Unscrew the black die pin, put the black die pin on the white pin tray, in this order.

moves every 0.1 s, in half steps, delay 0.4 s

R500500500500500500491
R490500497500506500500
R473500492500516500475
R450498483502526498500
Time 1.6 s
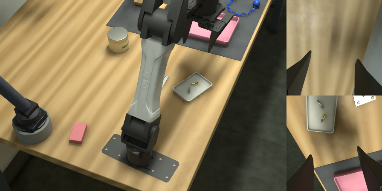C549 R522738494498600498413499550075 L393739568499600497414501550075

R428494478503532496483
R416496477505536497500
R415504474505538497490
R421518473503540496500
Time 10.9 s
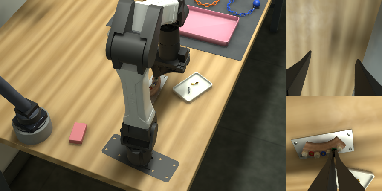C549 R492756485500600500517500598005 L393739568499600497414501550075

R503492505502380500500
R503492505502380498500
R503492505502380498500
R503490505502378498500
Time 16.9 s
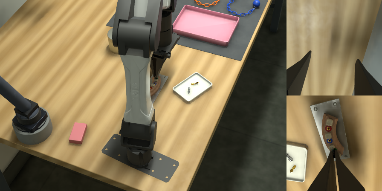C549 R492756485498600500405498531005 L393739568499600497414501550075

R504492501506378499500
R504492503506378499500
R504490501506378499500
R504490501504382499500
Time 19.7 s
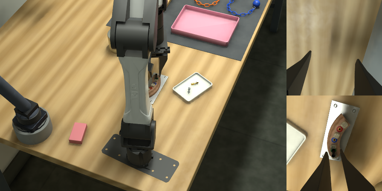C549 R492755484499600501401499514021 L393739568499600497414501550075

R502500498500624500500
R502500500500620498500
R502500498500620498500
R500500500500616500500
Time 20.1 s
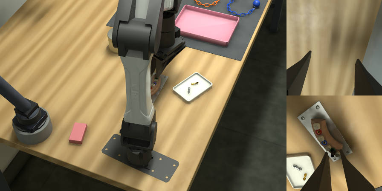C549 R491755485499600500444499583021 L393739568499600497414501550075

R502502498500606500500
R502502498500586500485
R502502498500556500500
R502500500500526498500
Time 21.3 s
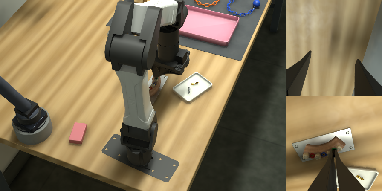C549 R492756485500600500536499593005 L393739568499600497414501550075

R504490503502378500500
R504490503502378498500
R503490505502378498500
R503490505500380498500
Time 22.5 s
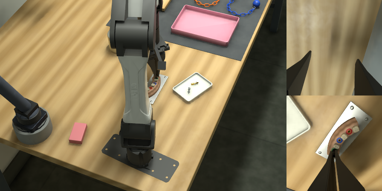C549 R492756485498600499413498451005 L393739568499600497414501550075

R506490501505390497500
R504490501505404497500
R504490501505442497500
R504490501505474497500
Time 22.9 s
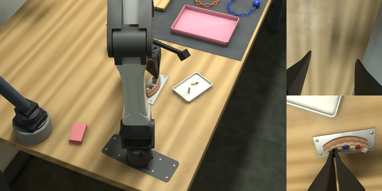C549 R492756485496600500477499403005 L393739568499600497414501550075

hold
hold
R506492499502508498516
R506492501502516498500
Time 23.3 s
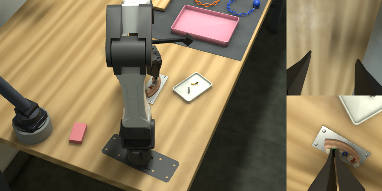C549 R492756486497600499539501408005 L393739568499600497414501550075

R504492501500538498500
R504492501501562496500
R504496503499590496500
R502498500498608498500
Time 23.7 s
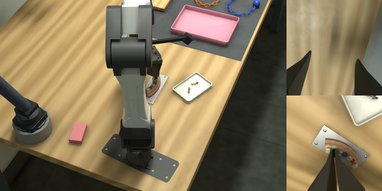C549 R492756485497600499539501408018 L393739568499600497414501550075

R500500502498618500500
R498498502498620500500
R499498504498620498500
R502500502498622498500
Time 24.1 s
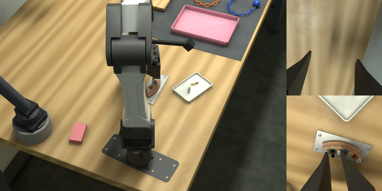C549 R493755485498600500502500400021 L393739568499600497414501550075

R502500502498622500500
R502500502498622500500
R502500502498620500500
R500500502498622500500
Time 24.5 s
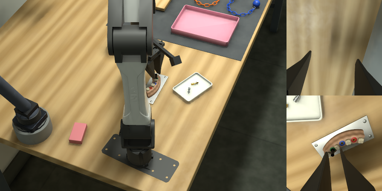C549 R492755485498600501422499437021 L393739568499600497414501550075

R502500502498624500500
R502500502498622500500
R502500500498622500500
R501502496498622500500
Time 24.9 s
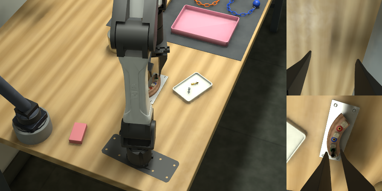C549 R492755484499600501400499503021 L393739568499600497414501550075

R501500496500622500500
R502500498500622500500
R502500500500620498500
R500502500500618498500
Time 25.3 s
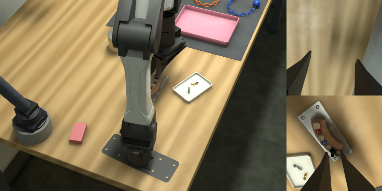C549 R491755485499600500436499576021 L393739568499600497414501550075

R500502498500604500500
R504502499500586500485
R502500500500558500500
hold
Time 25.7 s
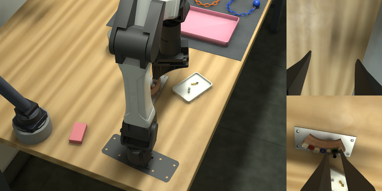C549 R491755485499600500522500598021 L393739568499600497414501550075

R500498498500480498500
R500496498502436498500
R500496500500402500497
R500494500500386502500
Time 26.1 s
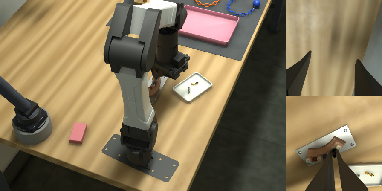C549 R491756485499600500567501574005 L393739568499600497414501550075

R500494500500380502500
R502492502502378500505
R504490503502380500500
R501488504502378500500
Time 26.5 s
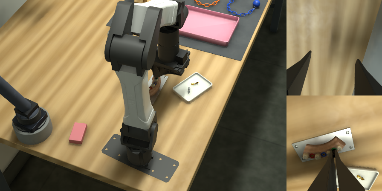C549 R492756485500600500528500596005 L393739568499600497414501550075

R503488505502376500500
R503488505502378498500
R503488505502378498500
R503488505502378498500
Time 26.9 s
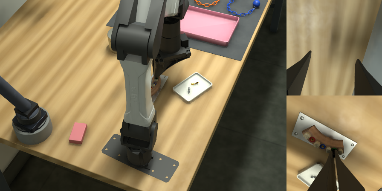C549 R492756485499600500449499586005 L393739568499600497414501550075

R504488503502380498500
R504488503502380498500
R504488503504378499500
R504488501504378499500
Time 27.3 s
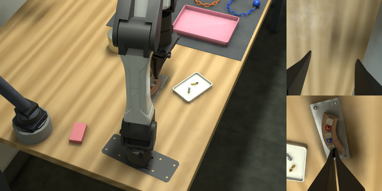C549 R492756485498600500402498520005 L393739568499600497414501550075

R504488501504378499500
R504488501504378499500
R506488501506378499500
R506488501506380499500
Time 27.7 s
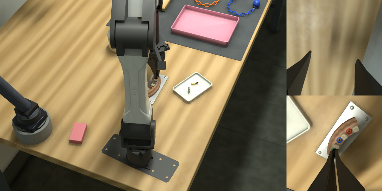C549 R492756485498600499413498450005 L393739568499600497414501550075

R506488501506390497500
R504488501506402497500
R504488501505440497500
R504488501505474497500
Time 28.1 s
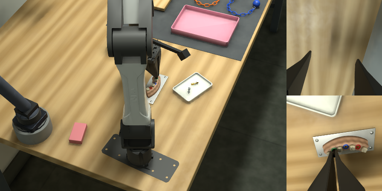C549 R492756485496600499478498403005 L393739568499600497414501550075

hold
hold
R506490501502506498516
R506490501502518498500
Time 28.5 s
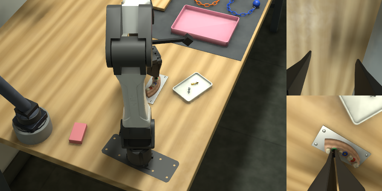C549 R492756485497600499541500409005 L393739568499600497414501550075

R506490501503540496500
R504490501501564496500
R504494503498590498500
R500500502498606500500
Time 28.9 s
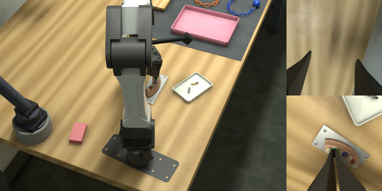C549 R492756485497600499539501408021 L393739568499600497414501550075

R500500500496616499500
R498500500496618497500
R499498504498622498500
R502500502498622498500
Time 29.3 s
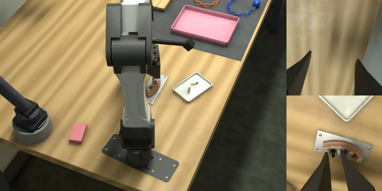C549 R493754485498600501501501400021 L393739568499600497414501550075

R502500502498622500500
R502500502498622500500
R502498502498622500500
R502500502498620500500
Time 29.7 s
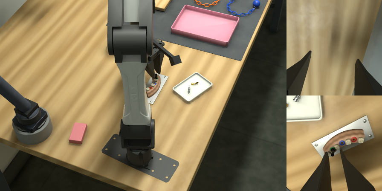C549 R492754485498600500422499437021 L393739568499600497414501550075

R500500502498620500500
R500500500498622500500
R500502498498622500500
R501502496498624500500
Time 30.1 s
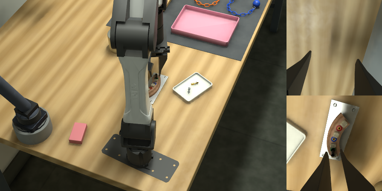C549 R492754485498600501400498505021 L393739568499600497414501550075

R502500498500622500500
R502500498500622498500
R502500498500620498500
R500502498500618500500
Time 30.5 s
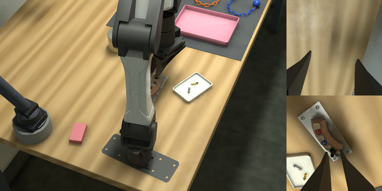C549 R491755485499600500436499577021 L393739568499600497414501550075

R502502500500604500500
R502502500500586500485
R502500500500558498500
hold
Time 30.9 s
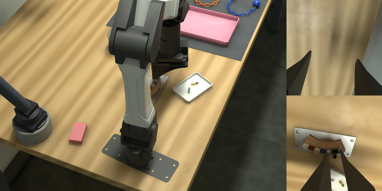C549 R491755485499600500522500598021 L393739568499600497414501550075

R500498498500478500500
R500498498502436500500
R500496500500402500497
R500496500500386500500
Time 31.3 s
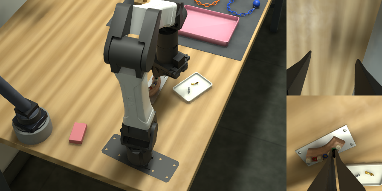C549 R491755485499600500567500574005 L393739568499600497414501550075

R500494500500380500500
R502492500500380500505
R504492503500378500500
R503490505502378500500
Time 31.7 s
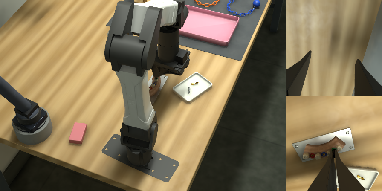C549 R492755485500600501537499593005 L393739568499600497414501550075

R503490505502378500500
R504490503502378500500
R504490503502380498500
R504490503502378498500
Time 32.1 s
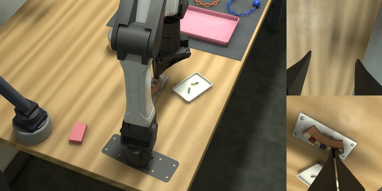C549 R492755485499600500449499586005 L393739568499600497414501550075

R504490503502378498500
R504490503502378498500
R504490503502378498500
R504490501504378499500
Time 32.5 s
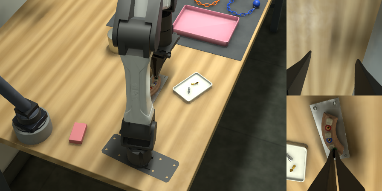C549 R492756485498600500402498521005 L393739568499600497414501550075

R504490501504378499500
R504490501504378499500
R506490501506380499500
R506490501506380497500
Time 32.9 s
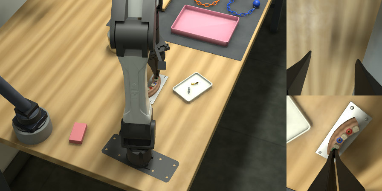C549 R492756485497600499419497442005 L393739568499600497414501550075

R504490501506388497500
R506490501505404497500
R504490501505440497500
hold
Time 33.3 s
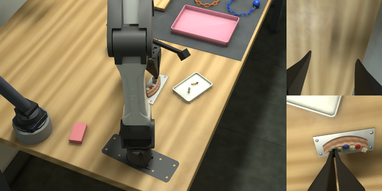C549 R492756485496600500487499401005 L393739568499600497414501550075

hold
R504490501502498498500
hold
hold
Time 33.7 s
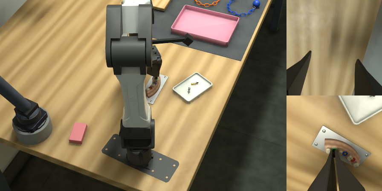C549 R492755486497600499540501408005 L393739568499600497414501550075

R504490501503506496516
R504492501502518498500
R506492499502540498500
R504492501500562498500
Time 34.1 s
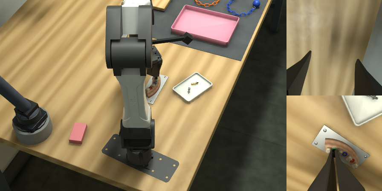C549 R492756485497600499541501409005 L393739568499600497414501550075

R504494503498590498500
R499498504496608497500
R498500502496618497500
R498500500498620498500
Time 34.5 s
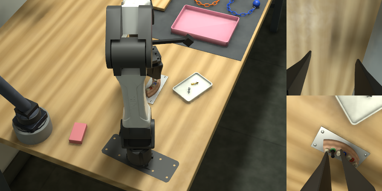C549 R492755485497600500530501405021 L393739568499600497414501550075

R498498500498622500500
R502498502498622500500
R501500504498620500500
R500500502498620500500
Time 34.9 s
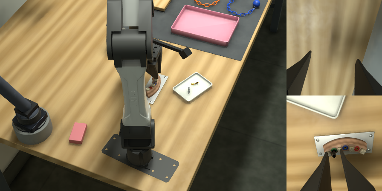C549 R492755485498600500454499411021 L393739568499600497414501550075

R500500500498622500500
R502500502498622500500
R502500502498622500500
R502500502498622500500
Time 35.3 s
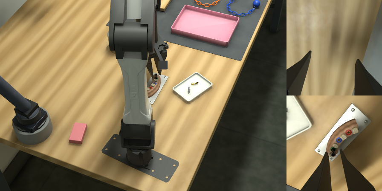C549 R492754485498600501407499464021 L393739568499600497414501550075

R502502500498622500500
R501502496498622500500
R503500496498622500500
R502498498500622498500
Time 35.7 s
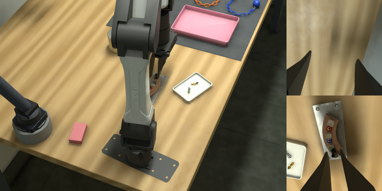C549 R491754485499600501410498544021 L393739568499600497414501550075

R502500500500622498500
R502500500500620498500
R504502501498602500500
R504502499500584500485
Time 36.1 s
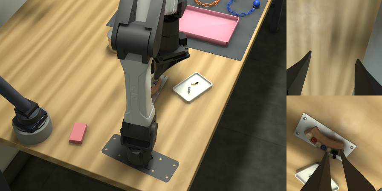C549 R491755485498600500472500596021 L393739568499600497414501550075

R502502498500556498500
hold
R500498498500480500500
R500496498500436500500
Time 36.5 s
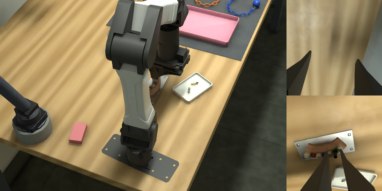C549 R491755485499600500547501588021 L393739568499600497414501550075

R500496500500404500497
R500496500500388500500
R500494500502382500500
R502492500502380500505
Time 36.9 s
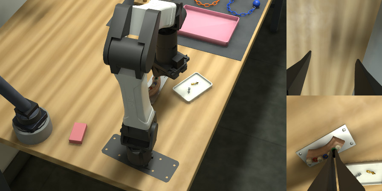C549 R492755485499600501563500577005 L393739568499600497414501550075

R502490502500378500500
R504490503500378500500
R504488503502378500500
R504488503502378500500
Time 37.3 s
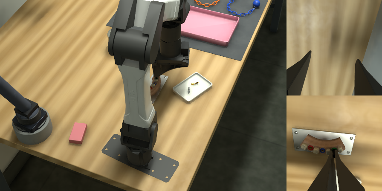C549 R492755485501600498495502600005 L393739568499600497414501550075

R504490503502378498500
R504490503502380498500
R504490503502380498500
R504490503502380498500
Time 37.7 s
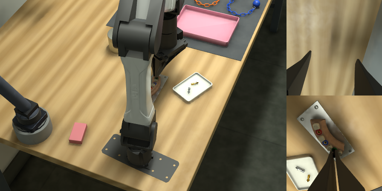C549 R492755485498600500418498557005 L393739568499600497414501550075

R504490503502378498500
R504490501504380499500
R504490501504378499500
R504490501504378499500
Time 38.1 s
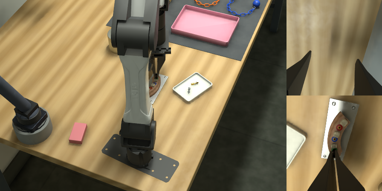C549 R492755485498600500401498490005 L393739568499600497414501550075

R506490501504378499500
R506490501506380499500
R506490501506388497500
R504490501505404497500
